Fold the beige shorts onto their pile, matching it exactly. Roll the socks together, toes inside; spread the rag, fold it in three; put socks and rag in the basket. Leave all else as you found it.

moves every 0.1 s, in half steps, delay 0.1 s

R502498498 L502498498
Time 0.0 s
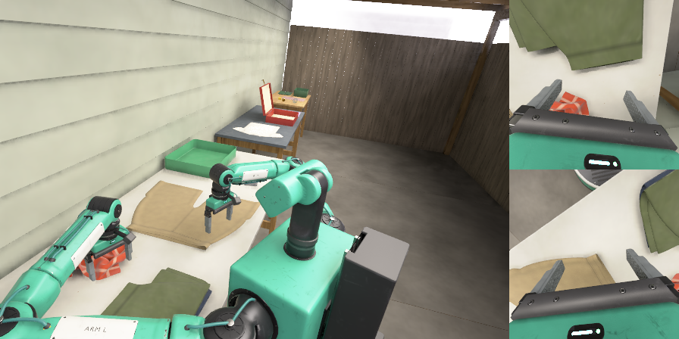C523 R482669497500600500443500418110e557626552 L405675434500600500444500417110e404633343

B500498501
B501492503
B503484506
B505476508
B506469511
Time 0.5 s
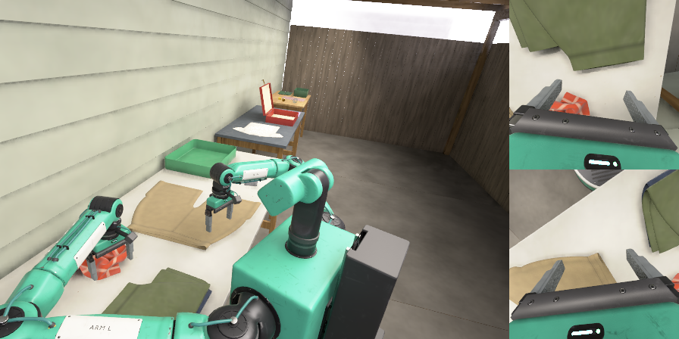C523 R483669501500600500444500417110e557626558 L407675437500600500445500416110e407633346

B507461514
B509454517
B510449519
B511443521
B512438522
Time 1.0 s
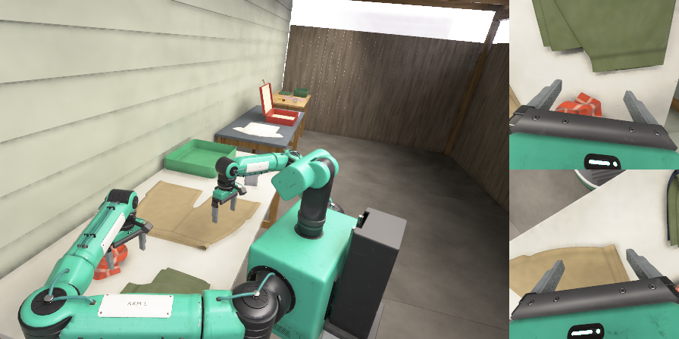C523 R486669519500600500449500414110e556626580 L414675451500600500450500413110e420633360

B513434523
B514432524
B514429526
B514427527
B514427527
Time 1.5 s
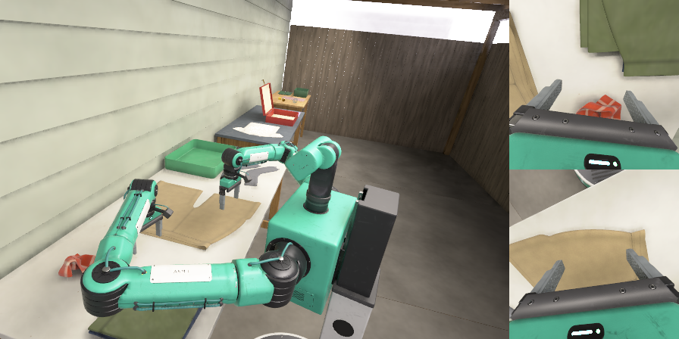C523 R489669547500600500458500409110e553626614 L423675472500600500458500409110e438633382

B515428526
B514429526
B514431525
B513435523
R502498498 B512439522
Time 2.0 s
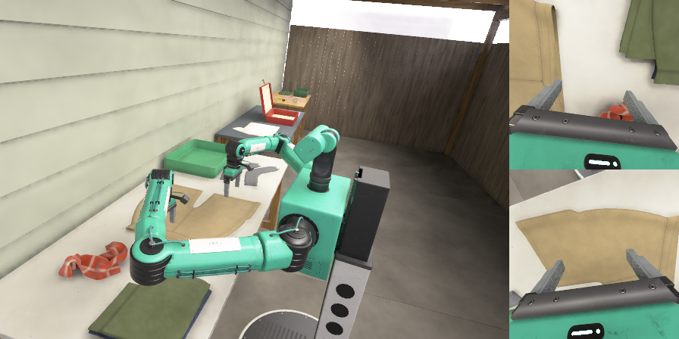C523 R489669575500600500466500406110e547626648 L431675495500600500467500406110e453633406

B511445520
B510450518
B508456516
B506463513
B506470510
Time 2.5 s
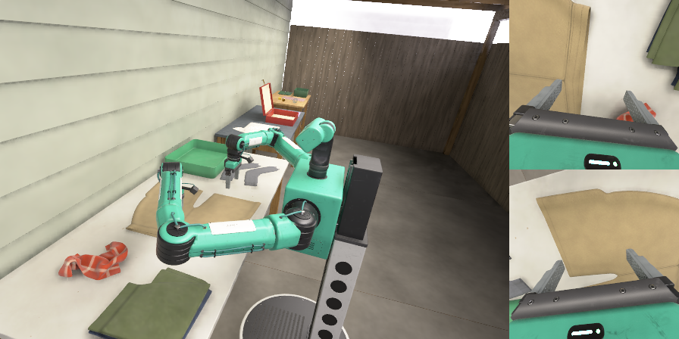C523 R488669594500600500472500404110e541626670 L435675510500600499473499404110e463633423

B504478508
B502487505
hold
hold
hold
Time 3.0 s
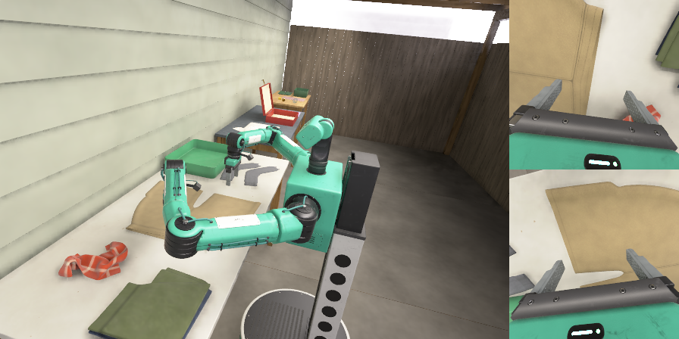C523 R488669598500600500473500404110e539626676 L436675514500600500474500403110e465633427

hold
hold
hold
L502498500
hold
hold
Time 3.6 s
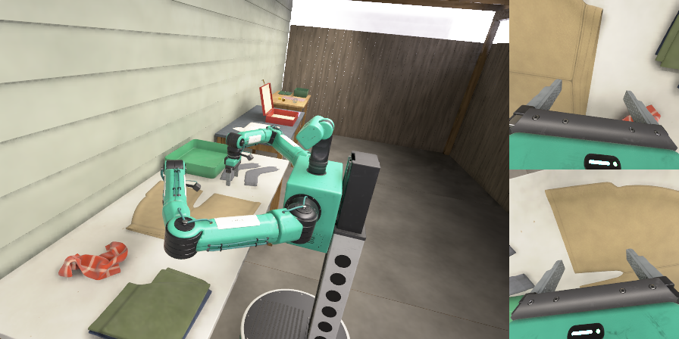C523 R487669598500600500473500404110e539626676 L435675514500600500474500403110e465633427

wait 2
R502500500e498498500 L502500500e498498502
Re498494500 Le498494502
Re498490500 Le498490500
Re498490500 Le500490500
Re498486500 Le500486500
Re498486500 Le500484500
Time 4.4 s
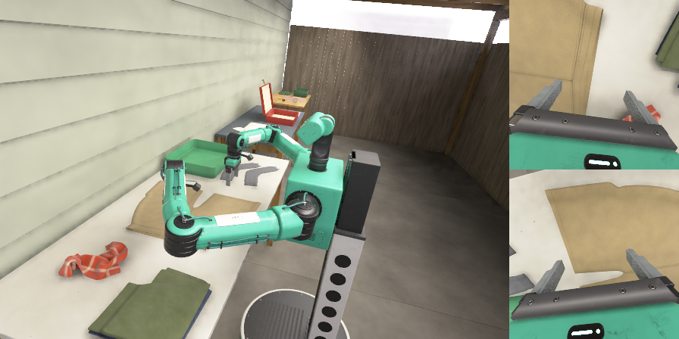C523 R487669598500600500473500404110e539623676 L435675514500600500475500403110e465630427

Re498484500 L502498500e498482500
Re498484502 Le498484500
Re498480500 Le498480500
Re498480500 Le500480502
Re498480500 Le500480502
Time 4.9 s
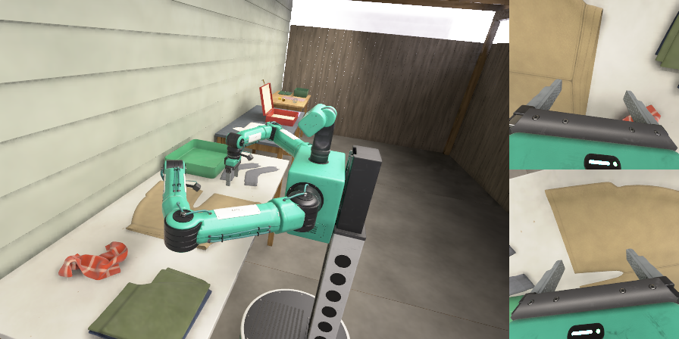C523 R487669598500600500473500404110e539618676 L435675514500600500474500403110e465625427

Re498478500 Le500478502
Re498476500 Le500474502
Re498476500 Le500474502
Re498476498 L504498500e500474502
Re498476498 Le500474504
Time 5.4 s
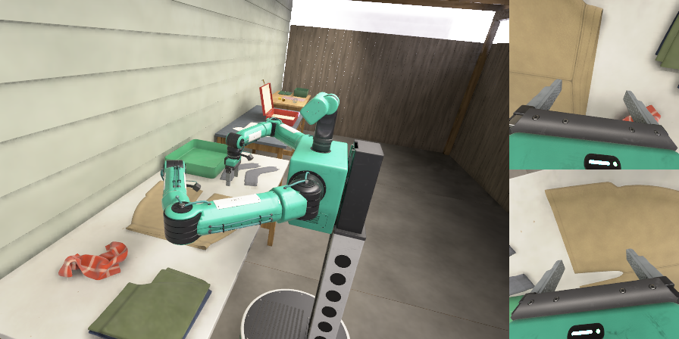C523 R487669599500600500473500404110e539612677 L435675514500600500474500403110e465618427

R502498498e498480498 Le500480502
Re498482498 Le500482502
R502496500 L502498498
Re498488498 Le498486504
Re498490498 Le498488504
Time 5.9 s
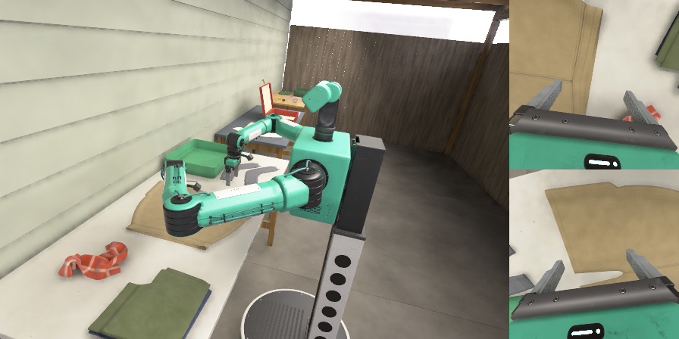C523 R487669598500600500473500404110e539607677 L436675514500600500474500403110e465613427

Re498490498 Le498490504
hold
hold
R502496500500500500494 L502498500500500500494
R506498500500504500500 L506498500500504500500
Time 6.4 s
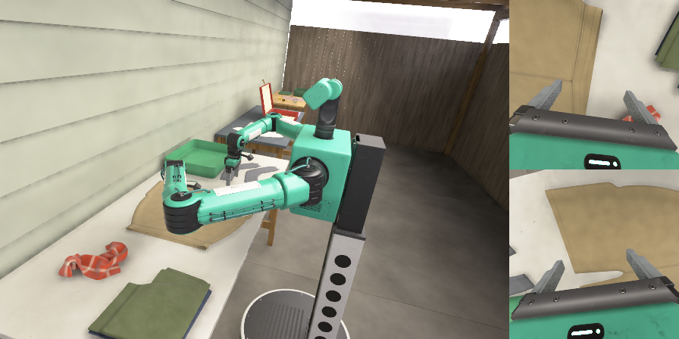C523 R487669599500600500473500404110e539606677 L435675514500600500474500403108e465612427

R508502501500508500494 L508500501500508500494
R512506503500512500500 L512502501500512500500
R512506505500514500494 L514504501500514500495
R514508505500518500500 L516504499500518500500
R516508505500520500494 L518506501500520500494
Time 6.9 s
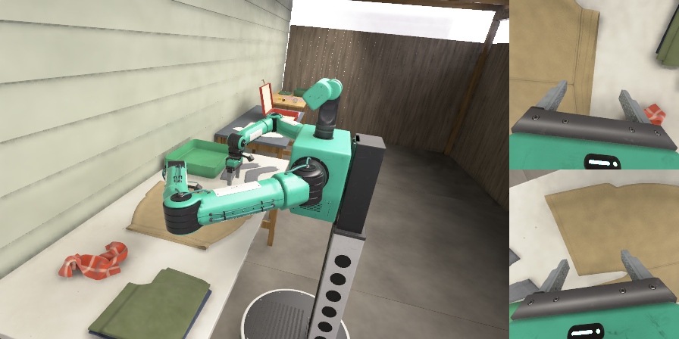C523 R489671600500600500464500407092e541607678 L438676514500600499465499406093e465613426

R521510506500520500500 L518506501500520500500
R521512508500522500494 L520508500500522500494
R521514508500524500500 L522508500502524500500
R523514506500526500495 L522508502502526500494
R523514508500528500500 L522510500500528500500
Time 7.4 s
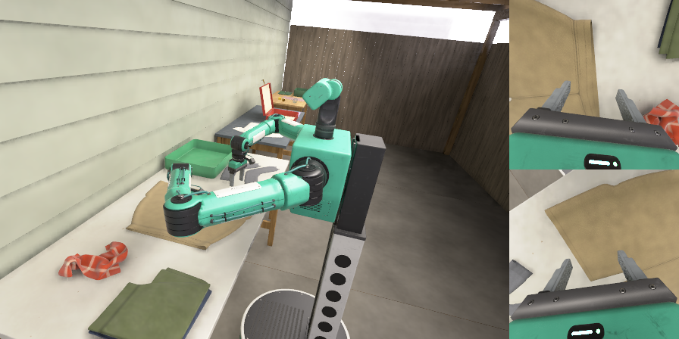C523 R494674601500600500446500416075e545609680 L442679515500600500447500415075e466614425

R525516510500528502494 L524510500500528500494
R527518510500528500500 L526512500500530500500
R527518508500530500494 L526512502500530500494e500500500
R525518508500532500500 L524514500500530500500
R525518508500532500494 L524514500500532500495
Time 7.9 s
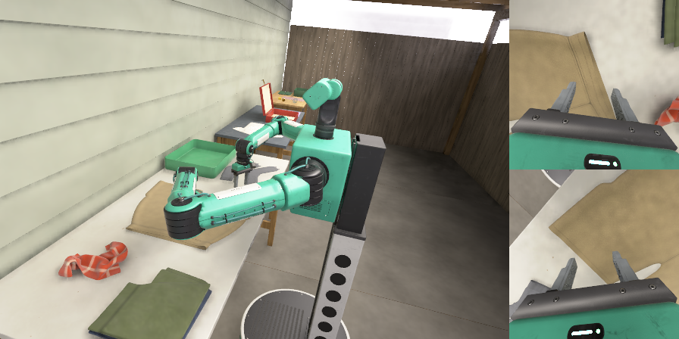C523 R500679604500600500426500433063e551612682 L448682515500600500426500432063e466615425

R525520510500532500500 L526516500500532500500
R525522510500532500494 L524514500500532500494
R527522510500532500500 L524516498500532500500
R527522508500532500494 L524518498500534500494
R525522506502532500500 L522520498502532500500
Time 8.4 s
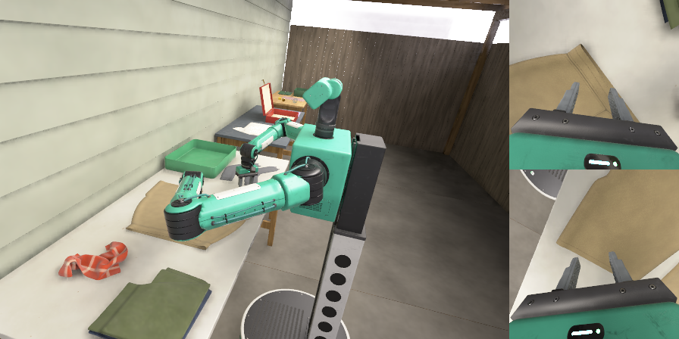C523 R507685607500600499410500457045e558615684 L454687515500600500410500457046e467617425

R525524506502532500495 L522520498502532500494
R523524506500532500500 L520520496500532500500
R523524506500530500500e518506505 L520520498500530500500e496502504
R523524506500528500500e516506505 L518522499500528500500
R521524506500528502500e516508503 L516520497500528500500
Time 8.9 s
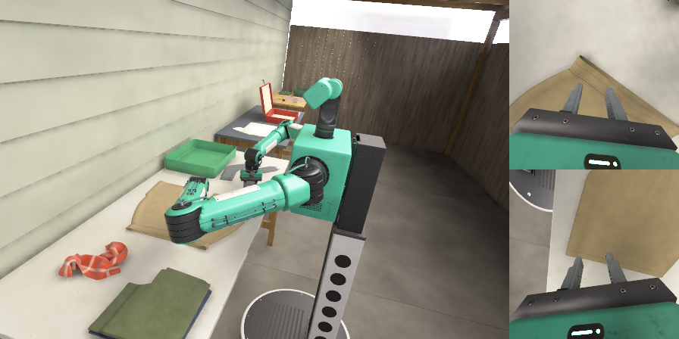C523 R512692609500600500401500485040e563618685 L459693515500600500401500484040e467618425

R520526504500526500500 L516522495500526500500
R518524505500524500500 L516522497500524500500
R516522503500522500500 L514520497500522500500
R516522503500522500500 L512520497500522500500
R514520503500520500500 L510518495500520500500
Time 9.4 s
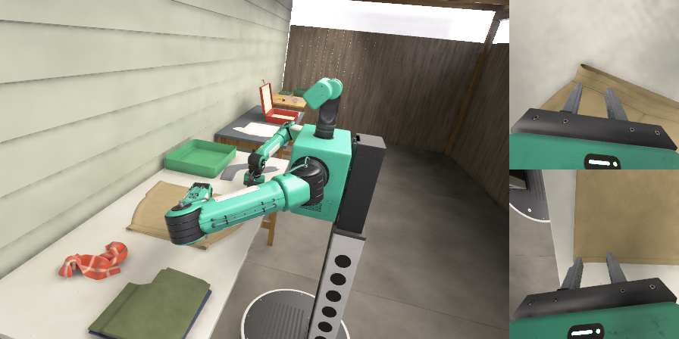C523 R517698610500600500400500507040e567621686 L463699514501600500400501507040e467621425

R514518503500518500500 L510516497502518500500
R512516503500516502500 L510514497502516502500
R512516501500514500500 L510514497500514502500
R510512501500510500500 L508512495500512500500
R506508502500508500500 L506508498500510500500
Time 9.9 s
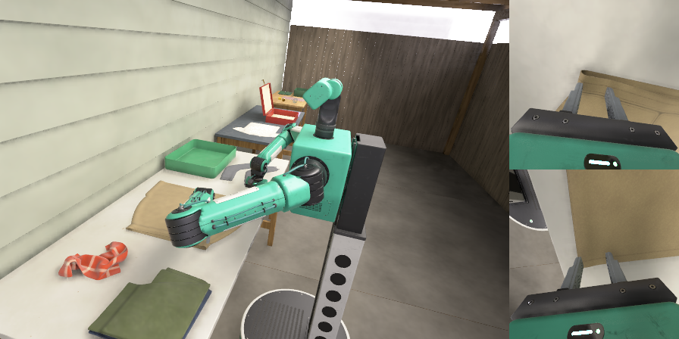C523 R520703611500600500403500522040e569623686 L465703514500600500402500522040e468622425

R504504500 L502504498500506500500
L502500500
hold
R502498500
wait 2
R502498498 L502498498
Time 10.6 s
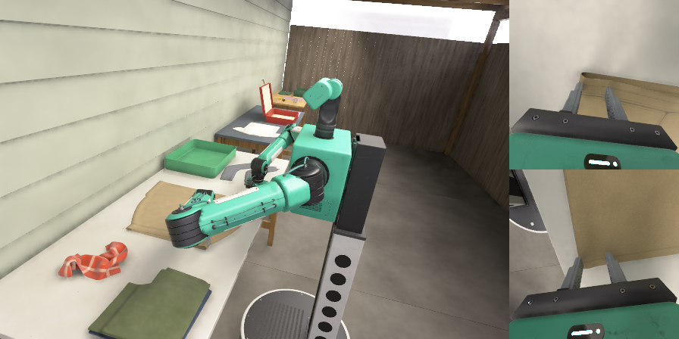C523 R520704611500600500403500525040e570623686 L465704513500600500403500526040e468622425

R504498498
hold
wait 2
R500504500 L502504500
R500510500 L500512500
R500514500 L500516500
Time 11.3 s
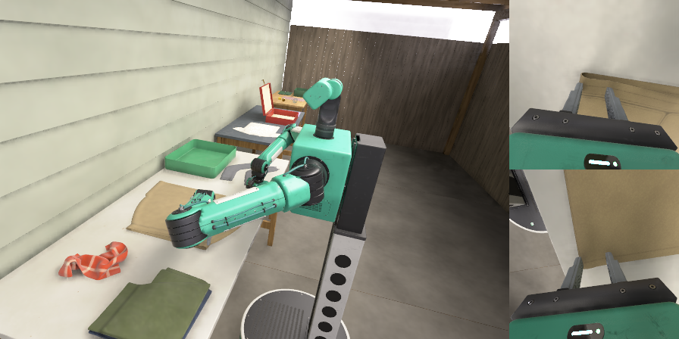C523 R521706611500600500403500525040e570623686 L465705513500600500403500525040e468623425

R500514500 L500514500
R500508498 L500508500
hold
L502500498
hold
hold
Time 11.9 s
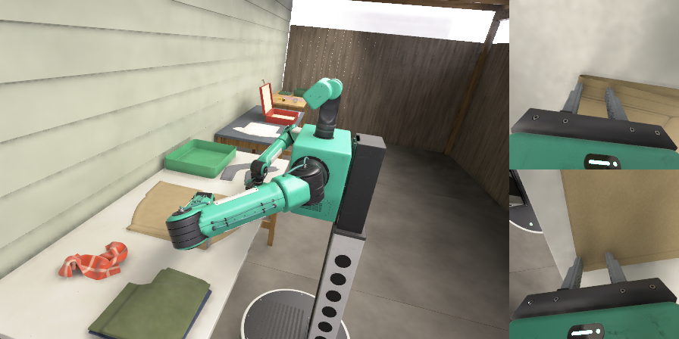C523 R520708611500600500403500525040e569624686 L465708514500600500403500526040e468624426

hold
R502500500
R502502500 L502502498
R502504500 L502504498
R502504498
R500504498
R500504498 L502504498
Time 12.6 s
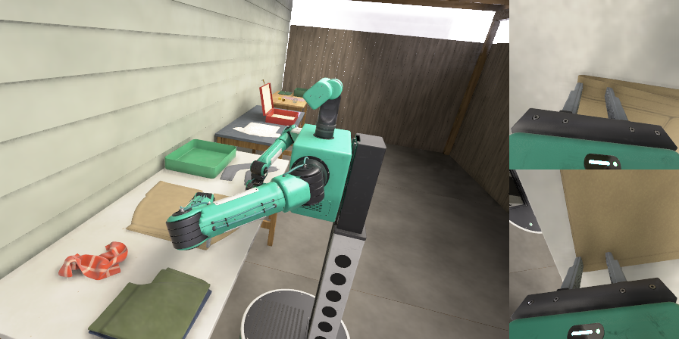C523 R520709611500600500403500525040e569625685 L465708514500600500403500526040e468624426

hold
hold
R500502500500502500495 L502504500500500500496
L500504500
R498504500500500500496 L498504500500500498495
R496504500 L496504500
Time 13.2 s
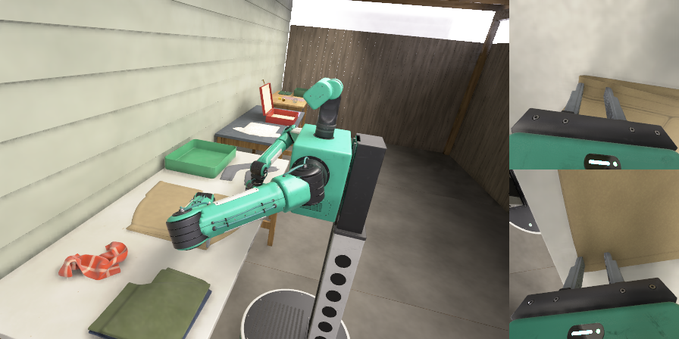C523 R520709611500600500403500526032e569625685 L464708514500600500403500526032e468625426

R496502500502500500496 L496504500500500500496
R494504502 L496504500
R496504502500500500496 L496504498500500500496
R494502502 L496504498
R496504500500500500495 L496504500500500500496
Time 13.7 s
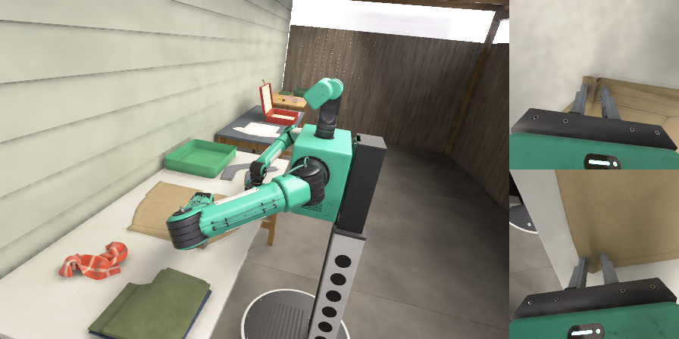C523 R519709611500600500403500525024e568625685 L463708514500600500403500526024e468624426

R496504500 L494504500
R496502500500500500496 L494504500500500500496
R494504500
R494504500500500500495 L496504498498500500495
R496502502 L494504498
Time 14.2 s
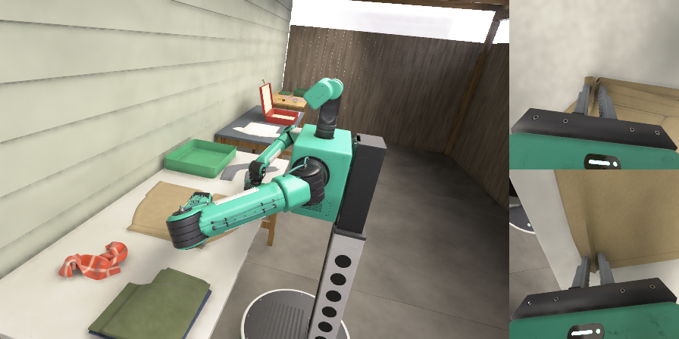C523 R518709611500600500403500525011e568625685 L462708514501600500403500526013e467624427

R496504502500500500496 L494504498500498500496
R494504502 L494504498
R494504502502500500495 L494506498
R494504502 L496504498
hold
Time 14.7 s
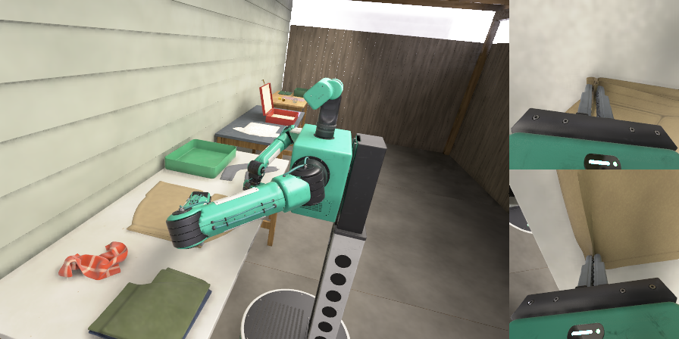C523 R516709612500600500403500525002e567625685 L461708515501600500403501525009e467624427

hold
hold
hold
hold
hold
hold
hold
hold
hold
hold
hold
hold
hold
hold
hold
hold
hold
hold
hold
L500506498
hold
L500504498
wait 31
R500498500 L498502498
R498490500 L496498498
R496482502 L496492498
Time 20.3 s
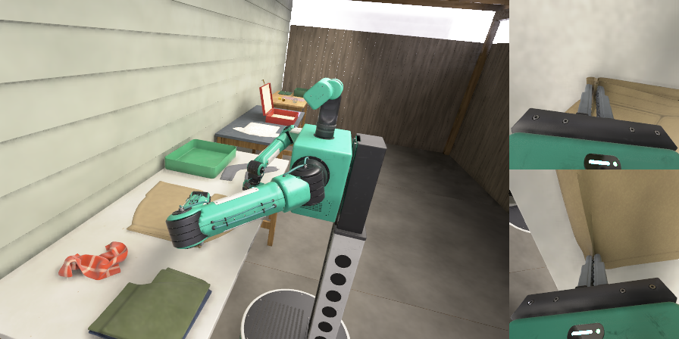C523 R516709612500600500403500525002e567625685 L461707515501600500403501525008e467624427

R496474500 L496488498500500502500
R498470500 L496484498500500502495
R496468500 L496480498
R496468500 L496480500
R496468500 L496482500498502502500
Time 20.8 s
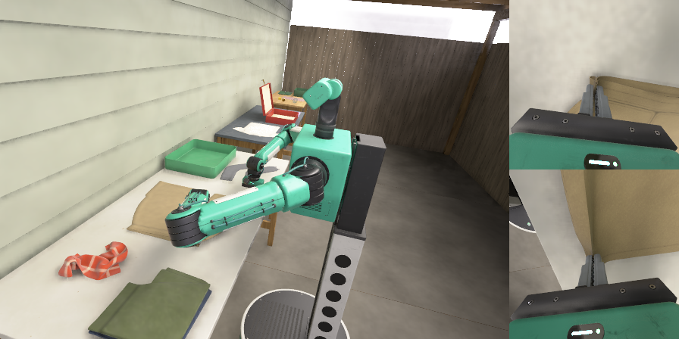C523 R515702612500600500403500525002e567622686 L459704515500600500403500525005e467622426

R496470500 L496482500
R496472500498502500500 L496482500
R498478500 L498486500
R500482500500500500500 L498490498
L500494498
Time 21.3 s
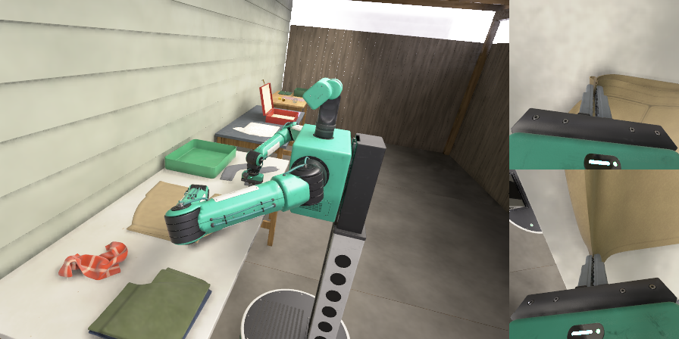C523 R513695613500600499403500526002e568620686 L458700515500600499403500526005e467621427

hold
hold
R502498500
hold
R498494500 L500498500
R492486499 L498494500502498500500
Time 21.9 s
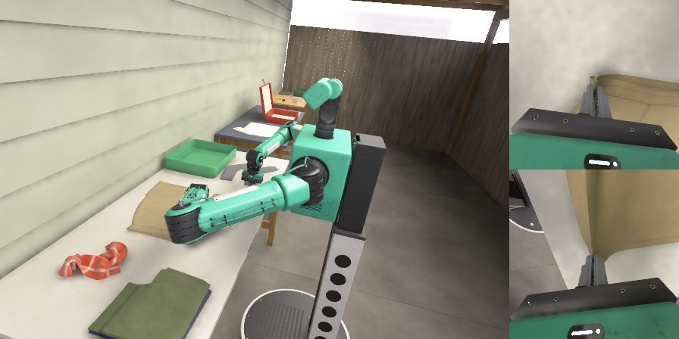C523 R513694613500600500403500526002e568619686 L458700515499600499403500526005e467620427

R486476499 L496488502
R486468501 L494484500
R486460503 L494482500
R486452503e488476499 L494478500
R482448503 L494476500
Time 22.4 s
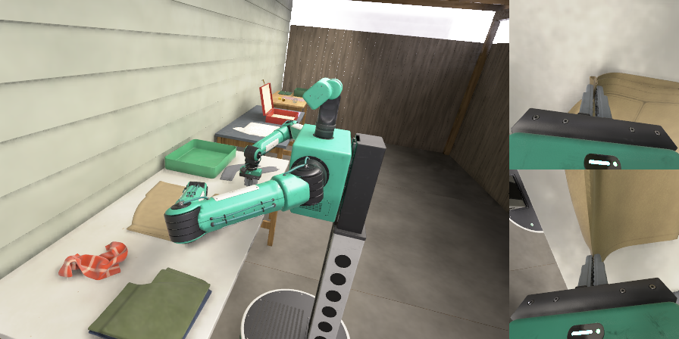C523 R510687613500600500403500526002e566616686 L456696516500600500403500525005e466619426

R476444504 L492474501
R472444506 L490474501
R469442509 L488474503
R463440509 L486474503
R459442509 L484472503
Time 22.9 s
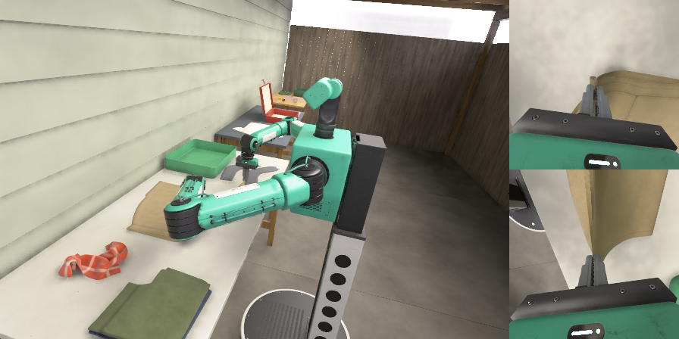C523 R502672615500600500403500526002e563610686 L454690517500600500403500525005e466616427

R455444512 L482472503
R451446512 L482474503
R451450512 L482476503e495484506
R447452512 L480476504e493484513
R447458514 L480478504
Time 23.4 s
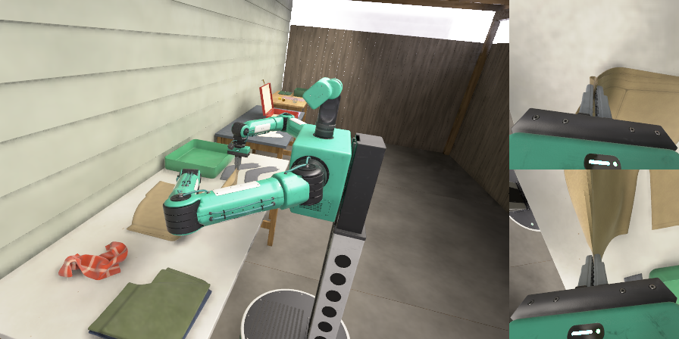C523 R489658619500600499403500526002e555606684 L448683518500600500403500525005e465612428

R447462514 L480480504
R449468512 L480482504
R449470512e465482487 L480482504
R453476512 L484484503
R461480511 L486486503
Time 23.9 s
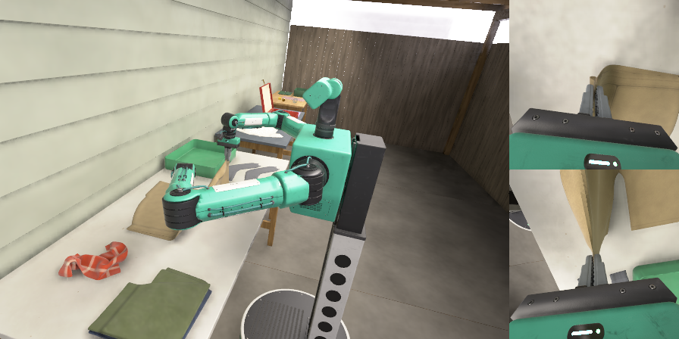C523 R475650622500600499403500526002e547602681 L443679519500600500403500525005e464610430

R467484509 L488490503
R471488508 L490492501
R480492504 L492494501
R490494501
hold
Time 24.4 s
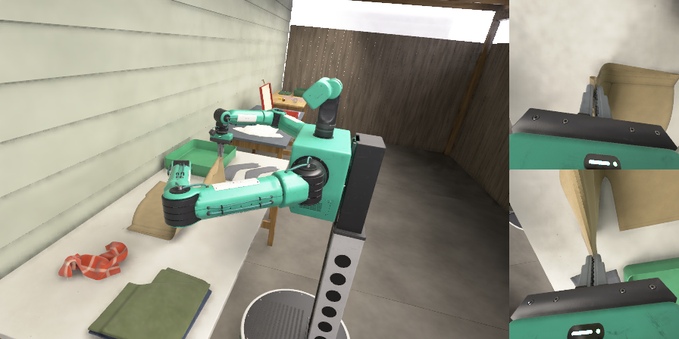C523 R467647624500600499403500526002e543601679 L440677520500600500403500525005e463610431

hold
R504498500
hold
hold
B504500500
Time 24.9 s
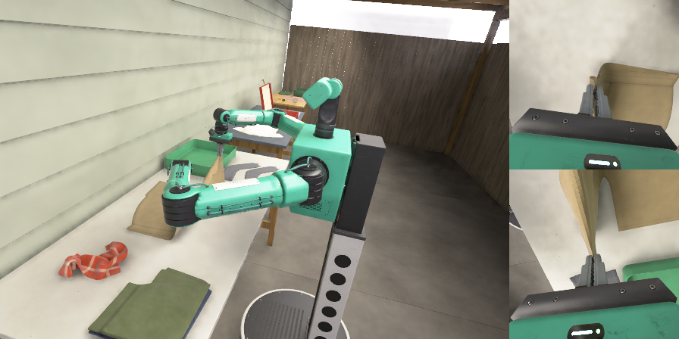C523 R467647625500600500403500526002e543601679 L440677520500600500403500525005e463610431

R502498498502500500500 B514500500
B527500500
R494502500 B538500500
B545500499
B548500499
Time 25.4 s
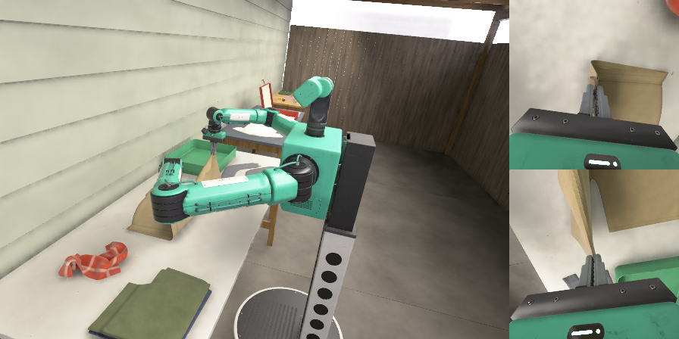C523 R453647628500600500403500526002e529601683 L425677524500600500403500525005e449610435

B546500500
B539500500
B529500500
B516500500
hold
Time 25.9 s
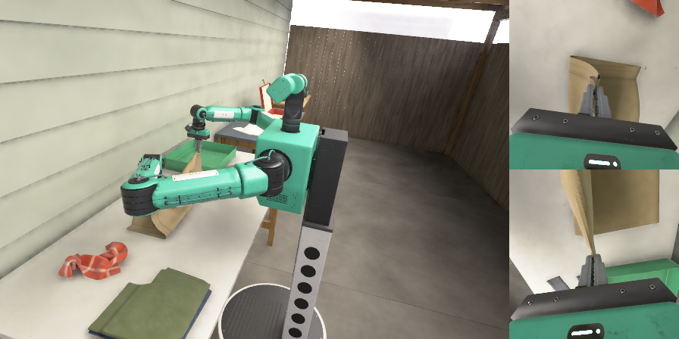C523 R435647633500600500403500526002e512601688 L408677529500600500403500525005e432610440

hold
hold
hold
hold
hold
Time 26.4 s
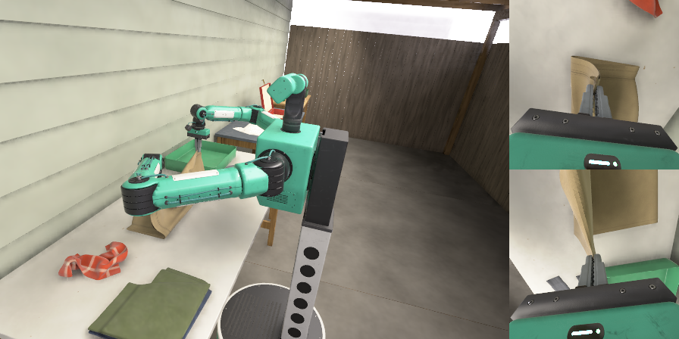C523 R436647633500600500403500526002e512601688 L408677529500600500403500525005e432610440

hold
hold
hold
hold
R490502501 L498500500500500498500
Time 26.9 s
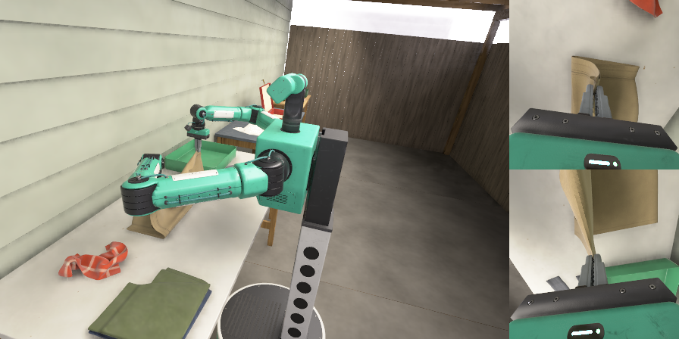C523 R436647633500600500403500526002e512601688 L408677529500600500403500525005e432610440

R482504503 L496502500498500496500
R474506506 L492504501498500496500
R469508509500500500500 L488506503498500496500
R463512509500500498500 L486508503500500494500
R459514509 L484508503499500492500
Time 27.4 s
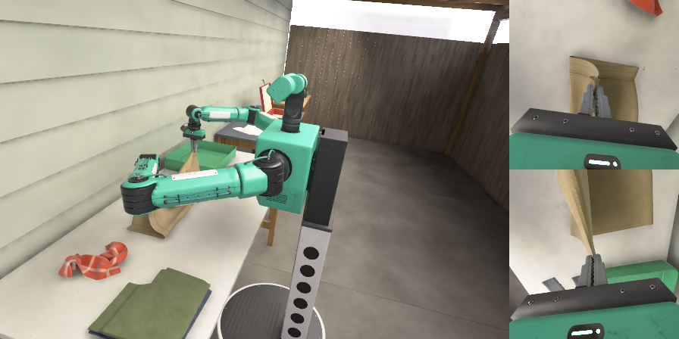C523 R428649635501600500403501526002e507602685 L406679530504600499403504525005e431611443

R455518512500500498500 L482510501497500492500
R453522512 L482512501497500492500
R451528512 L480514504497500492500
R449532512500500498500 L480516504497500490500
R449538512 L480518504497500490500
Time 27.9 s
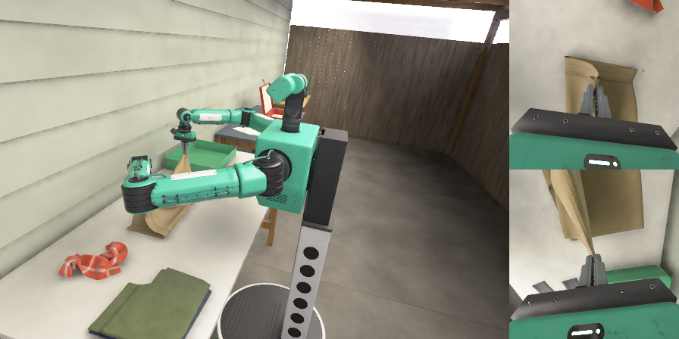C523 R415656638503600499403503526002e498605679 L400682531512599497404513525005e429613448

R449540514500500498500 L480520504497500490500
R451544512 L480520504497500490500
R453548512500500498500 L482522503497500490500
R455552510 L484524501497500490500
R457556510 L484526501497502490500
